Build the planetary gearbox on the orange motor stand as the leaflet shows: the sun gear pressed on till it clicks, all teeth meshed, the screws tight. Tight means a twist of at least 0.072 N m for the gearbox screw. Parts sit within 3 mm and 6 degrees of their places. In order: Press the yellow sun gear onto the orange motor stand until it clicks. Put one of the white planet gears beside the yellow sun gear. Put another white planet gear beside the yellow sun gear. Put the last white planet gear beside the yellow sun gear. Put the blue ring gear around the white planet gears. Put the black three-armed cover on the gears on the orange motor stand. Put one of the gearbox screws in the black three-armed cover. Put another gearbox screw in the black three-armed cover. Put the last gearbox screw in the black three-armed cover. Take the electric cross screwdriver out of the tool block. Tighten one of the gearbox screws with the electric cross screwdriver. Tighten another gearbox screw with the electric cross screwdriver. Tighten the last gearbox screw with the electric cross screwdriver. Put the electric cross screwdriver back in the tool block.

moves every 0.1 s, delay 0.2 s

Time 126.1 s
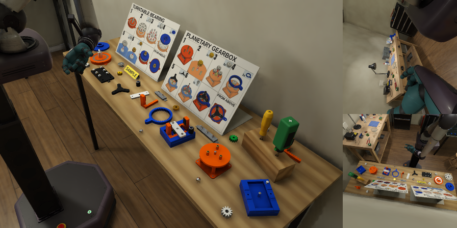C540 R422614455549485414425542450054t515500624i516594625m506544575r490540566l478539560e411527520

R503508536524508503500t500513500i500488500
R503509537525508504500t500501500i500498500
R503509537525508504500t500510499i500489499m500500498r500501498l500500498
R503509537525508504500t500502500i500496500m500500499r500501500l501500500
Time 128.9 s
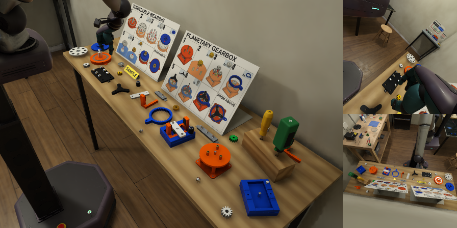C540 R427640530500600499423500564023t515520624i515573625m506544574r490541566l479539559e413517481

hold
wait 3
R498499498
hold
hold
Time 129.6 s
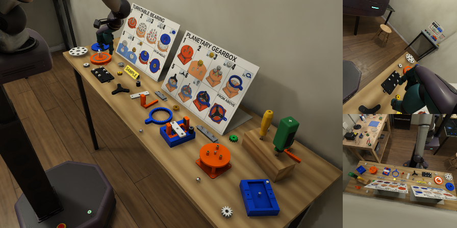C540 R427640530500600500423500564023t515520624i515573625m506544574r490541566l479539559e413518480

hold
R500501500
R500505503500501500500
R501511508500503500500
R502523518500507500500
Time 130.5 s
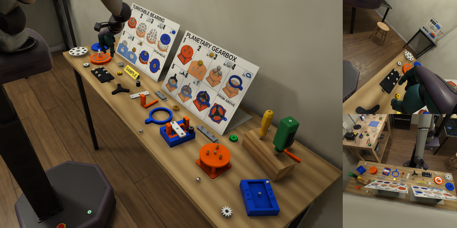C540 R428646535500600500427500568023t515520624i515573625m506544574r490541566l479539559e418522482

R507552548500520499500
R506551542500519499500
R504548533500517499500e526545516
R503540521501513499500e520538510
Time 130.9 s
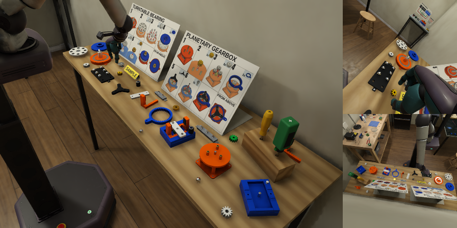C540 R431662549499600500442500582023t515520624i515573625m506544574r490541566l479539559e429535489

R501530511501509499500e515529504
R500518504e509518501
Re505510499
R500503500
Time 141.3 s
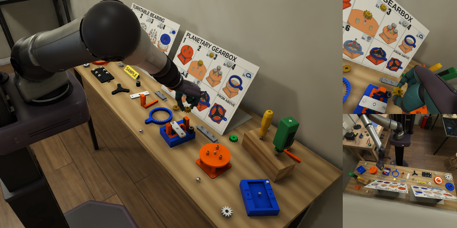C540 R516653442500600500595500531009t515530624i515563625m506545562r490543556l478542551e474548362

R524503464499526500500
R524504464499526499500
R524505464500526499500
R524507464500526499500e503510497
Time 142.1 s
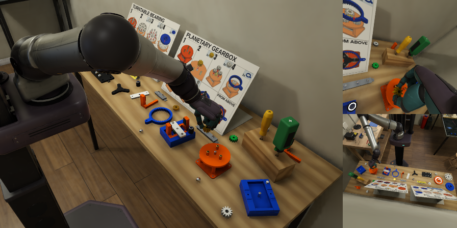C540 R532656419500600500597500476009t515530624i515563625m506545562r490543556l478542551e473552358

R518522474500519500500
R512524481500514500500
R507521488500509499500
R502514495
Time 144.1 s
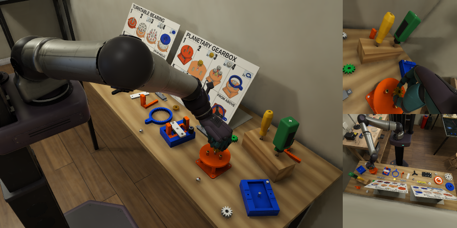C540 R539667408500600500585500448009t514530624i515563625m506545562r490543556l478542551e479562360

R498507500t502507498e502508499
Re502507500
hold
hold
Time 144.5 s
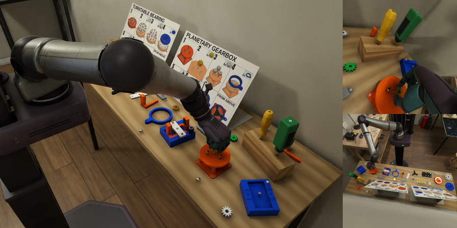C540 R539669408500600500585500447009t514530624i515563625m506545562r490543556l478542551e479563360

hold
hold
R499501500
R499503500
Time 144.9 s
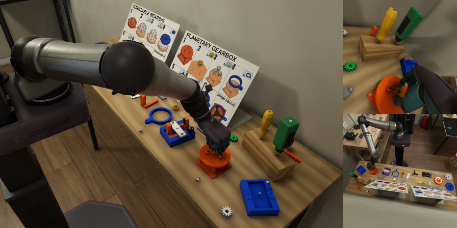C540 R539670408500600500585500447009t515530623i515563625m506545562r490543556l478542551e480564360

R499506500
R499507500
R498507500
R498506500
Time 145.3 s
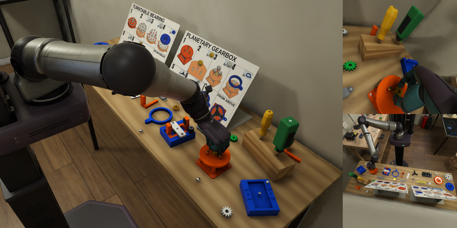C540 R539671408500600500585500447009t515530623i515563625m506545562r490543556l478542551e480565360

hold
hold
hold
hold
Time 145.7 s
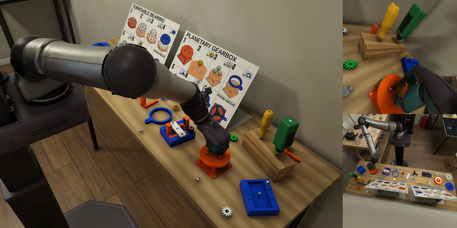C540 R539673408500600500585500447009t515530623i515563625m506545562r490543556l478542551e480566360

R499499501
R499498501
R499496501
R498495501
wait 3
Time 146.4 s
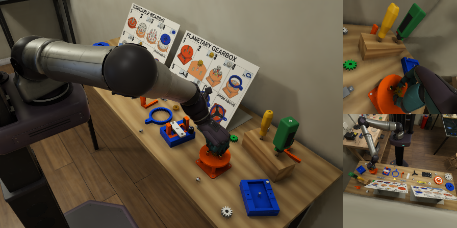C540 R539673408500600500585500447009t515530623i515563625m506545562r490543556l478542551e480566360

Rt500505499i501494498
R499497500t500501500i500498500
Rt500498500i500501500
Rt500496500i500503500
Rt500495500i500505500
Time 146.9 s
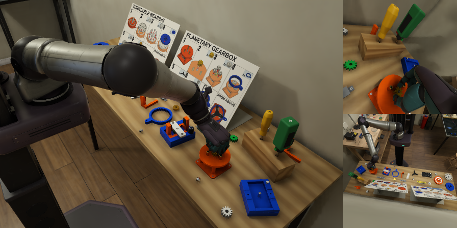C540 R538672408500600500585500447010t515530623i515565625m506545562r490543556l478542551e480565360

Ri500504500
Rt500497501i500503500m500499505r500498504l500498504
Rt500498501i500502500m500499506r500499504l500499503
Rt500498501m500500506r500498507l501498505
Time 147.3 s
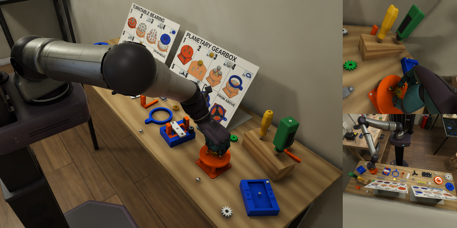C540 R539672408500600500585500447017t515526623i515569626m506545562r490543556l478542551e480565360

Rm500500506r500499504l500499502
Rm500500502r499500503
Rm500500502r500500502l500500502
Rm500500502r500500502
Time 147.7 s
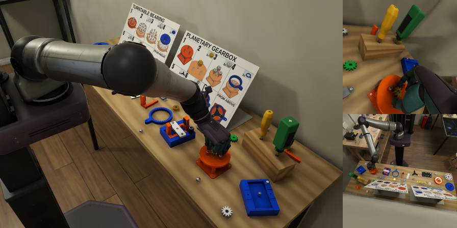C540 R539672408500600500585500447020t515523625i515571625m506544570r490541562l478540555e480565360

Rm500500503r500500502
Rr500500502l501500502
Rm500500502
hold
R499498500l500500501
R499493500
R498487499500501500500t500495500i500505500
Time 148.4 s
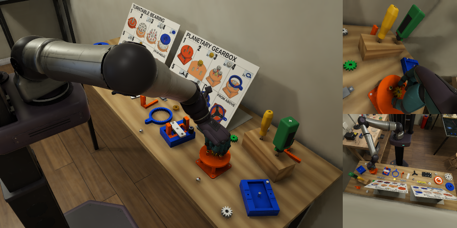C540 R539672408500600500585500447020t515523625i515571626m507543574r490541566l479539559e480565360

R499479493501504499500t500493500i500507500e491488493
R499475484503509498500
R500477473505515496500
R500482466506519495500
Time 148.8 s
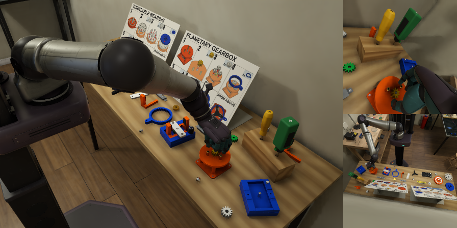C540 R539668408501600500584500446028t514518625i515577626m507544575r490541566l479539559e479563360

R500489462507522494500
R500493461507523494500e482502479
R500496460507523493500e483506480
R500499460506523492500e484507481
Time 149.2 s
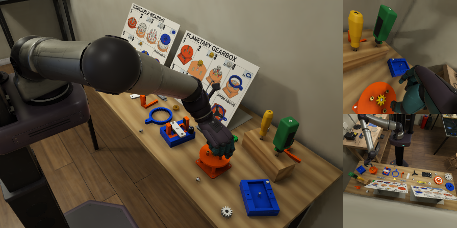C540 R539663397507600506571500430030t514516625i515578626m507544575r490541566l479539559e473559354

R500501460505523492500e486509483
R500503460505524491500
R500505461504524491500
R500508461504524491500
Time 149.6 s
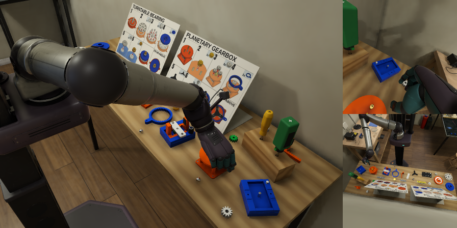C540 R540662385517598510552500414030t514516625i515578626m507544575r490541566l479539559e468561348

R500511462503523491500
R500514464503523490500e494521489
R500518466502523490500e497525491
R499522469501523490500e500529493
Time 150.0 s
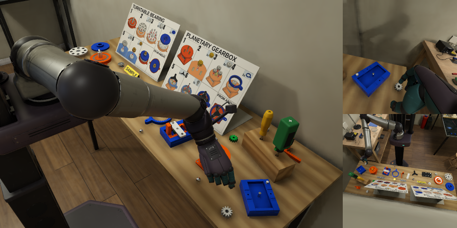C540 R541665373529595508528500404030t514516625i515578626m507544575r490541566l479539559e465565344

R499526474500523490500
R499529480500521491500
R499528487500517493500
R499524493500511495500
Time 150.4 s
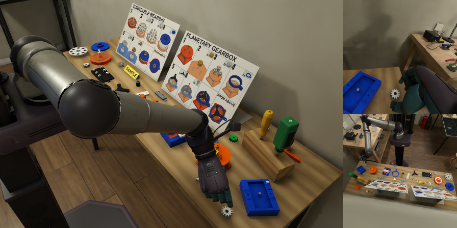C540 R541672362540592501503500400030t514516625i515578626m507544575r490541566l479539559e464573341

R499516497
hold
hold
hold
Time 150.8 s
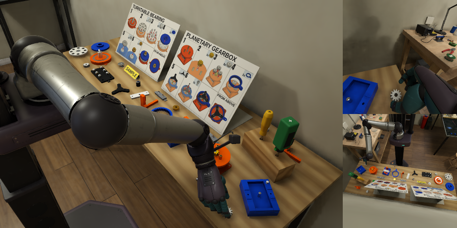C540 R541679360545589496491500400030t514516625i515578626m507544575r490541566l479539559e467581342

hold
R499503501
R499508501
R499512501
R499515501
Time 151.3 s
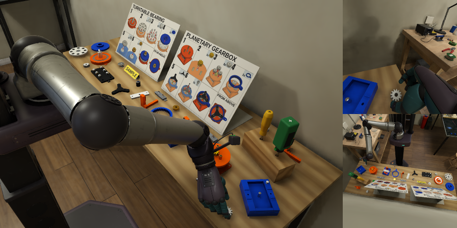C540 R541680360545589496491500400030t514516625i515578626m507544575r490541566l479539559e467582342

R499514501e502512501
R499513501e501512501
R499509500
R499504500
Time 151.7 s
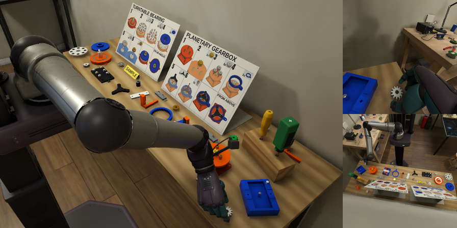C540 R541685360545589496491500400030t514516625i515578626m507544575r490541566l479539559e468585343

hold
Rt501508500i500494500
Rt501514500i500488500
Ri500488500
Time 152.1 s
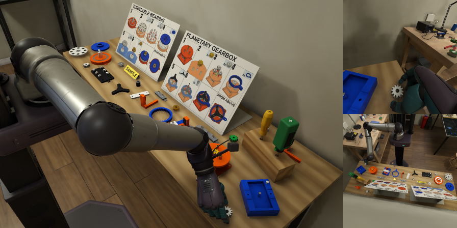C540 R541687360545589496491500400030t514516625i515578626m507544575r490541566l479539559e468587343

Rt500503499i500497499
Rt500506498i501494498m500500498r500500498l500500499
Rt500508498i501492498m500500497r500500497l501500497
Rm500500497
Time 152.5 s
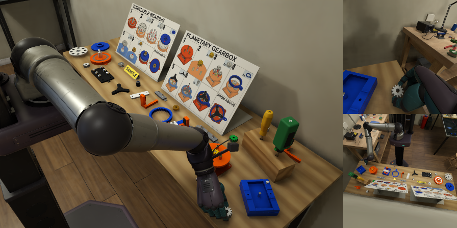C540 R541687360545589496491500400016t515525625i515570625m507544575r490541566l479539559e468587343

Rt501508498m500500497r500500497l501501497
Rm500500497r500500497
Rm500500497l500500498
Ri501492498m500500497r500500497l500500498
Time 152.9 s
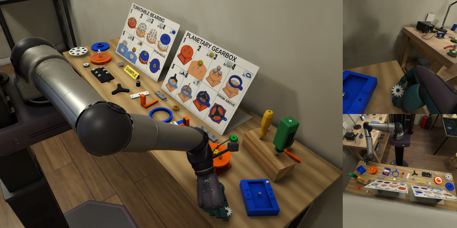C540 R541687360545589496491500400015t515527624i515569625m507544571r490541562l479540556e468587343

hold
Rm500500497r500501497l500501498
R499498500
R499493500m500500497r499501498l500501498
R499486501
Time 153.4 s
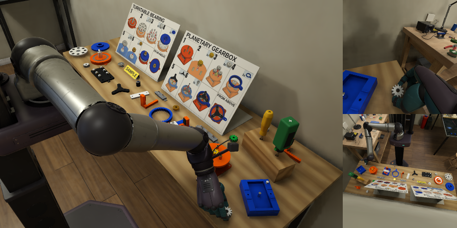C540 R541687360545589496491500400015t515527624i515568625m507544566r490541558l479541553e468587343

R498474503
R497463508m500501498r500501499
R495454518e497473499
R492450530500499500500
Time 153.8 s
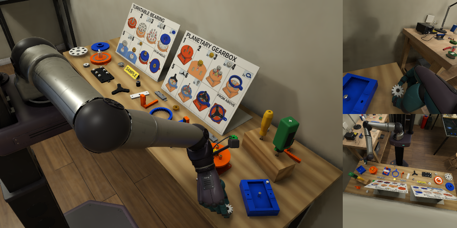C540 R541682360545589496491500400015t515527624i515568625m507544564r490542557l478541551e468584343

R489454544
R487461554
R486471561e520490521
R484479565e525498526
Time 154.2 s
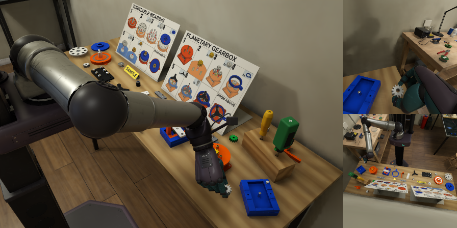C540 R539667370545589496491500400015t515527624i515568625m507545562r490542556l478541551e468575343

R483489567e529506531
R483496568e532511536
R484505562500499500500e530516535
R487511553e527518534
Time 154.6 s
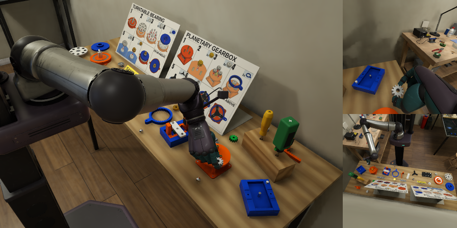C540 R535661390545589496491500400015t515527624i515568625m507545562r490542556l478541551e475573351

R490515537e519518524
R493516522
R496511510
hold
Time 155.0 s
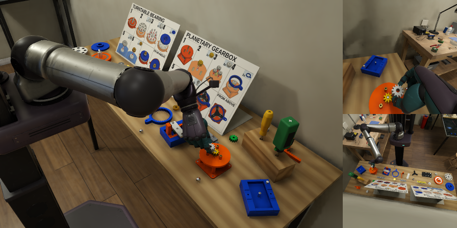C540 R532664406545589497492500400015t515527624i515568625m507545562r490542556l478541551e484578361

R499502501500500500500
hold
hold
hold
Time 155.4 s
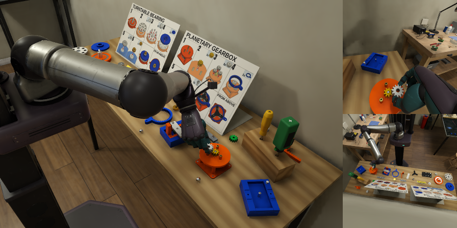C540 R531667407545589497492500400015t515527624i515568625m507545562r490542556l478541551e485581363

R499502500
R499505500
R499508500
R499508500
R498506499
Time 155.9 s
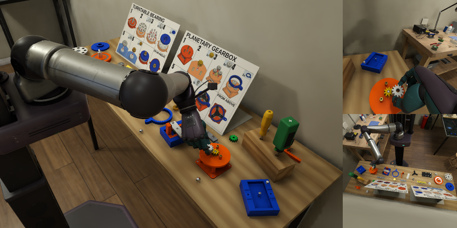C540 R531668407545589497492500400015t515527624i515568625m507545562r490542556l478541551e485581364

hold
hold
hold
R498499500
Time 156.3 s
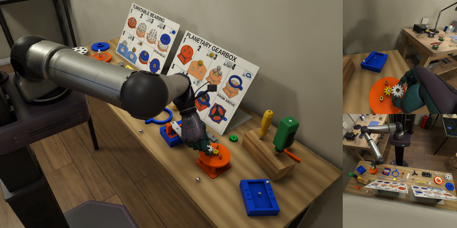C540 R531669407545589497492500400015t516526624i515568625m507545562r490542556l478541551e486582364

R498496500
R499493500
R499491500
hold
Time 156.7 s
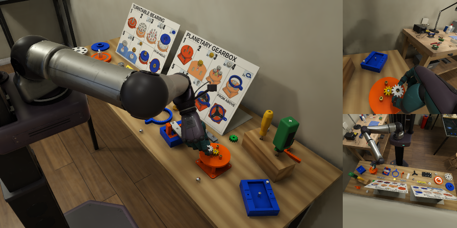C540 R531669407545589497492500400015t516526624i515568625m507545562r490542556l478541551e486582364

hold
hold
hold
hold
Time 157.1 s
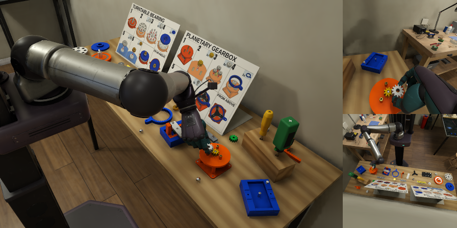C540 R531667407545589497492500400015t516526624i515568625m507545562r490542556l478541551e485581364

R499502499500499500500
R499505499
R498508499
R498508499
hold
R499503500
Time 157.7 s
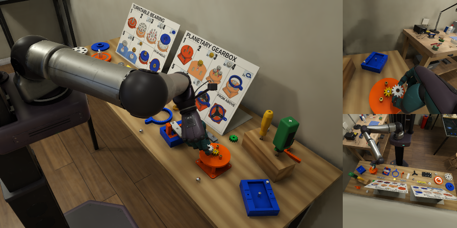C540 R531668407545589497493500400015t516526624i515568625m507545562r490542556l478541551e485581364

hold
hold
hold
R498502500
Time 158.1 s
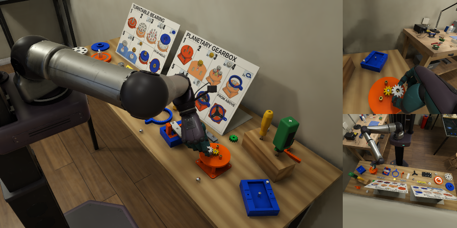C540 R531670407545589497493500400015t516526624i515568625m507545562r490542556l478541551e486582364

R498504500
R498506500
R499507500t500506499i501495499e500507499
Rt500502500i500498500
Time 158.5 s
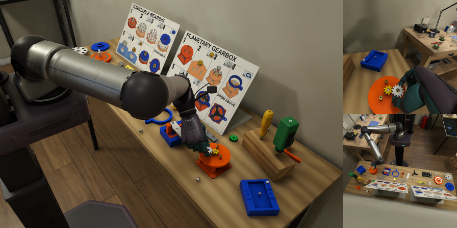C540 R531671407545589497493500400015t516526624i515568625m507545562r490542556l478541551e486583364

Rt500499500i500501500
Rt500497500i500503500
Rt500495500i500505500
Rt500493500i500506500m500499505r500499502l500499502
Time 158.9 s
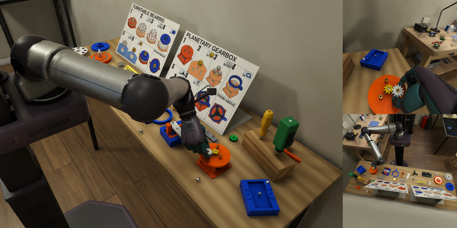C540 R531673407545589497493500400017t516525624i515570625m507545562r490542556l478541551e486584364

Ri500503500m500499506r500498506l500498505
Rt500497500m500500506r500500505l500499504
Rm500500506r500499503
Rm499500506r500500502l500500502
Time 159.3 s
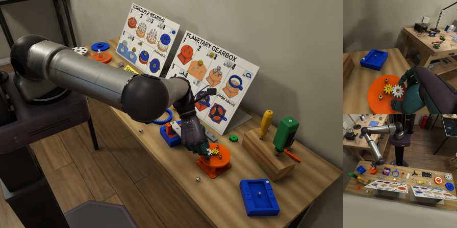C540 R531673407545589497493500400026t515519624i515575625m507544567r490541560l478540555e486584364

Rr500500502
Rm500500502r500500502
Rr500500502l501500502
Rr500500502
Rr500500502
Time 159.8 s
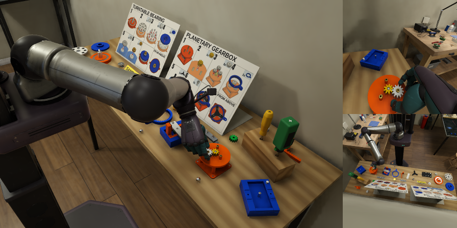C540 R531673407545589497493500400026t515518624i515575625m506544574r490541564l478540558e486584364

Rl500499501
hold
R499498500
R499493500
R497487501t500497500i500503500
R491479508502497500500
R483474517504494499500i500503500
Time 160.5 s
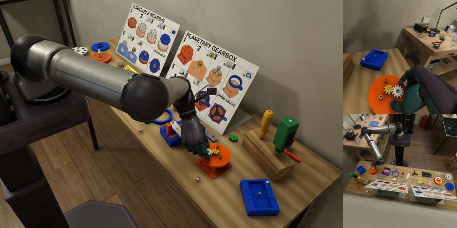C540 R531672407545589497493500400026t515518624i515575625m506544574r490541566l478539560e486584364

R472475530506491499500e498488498
R462479540507488500500e500494500
R456483547508484500500e503497506
R453486550508481500500e505499509
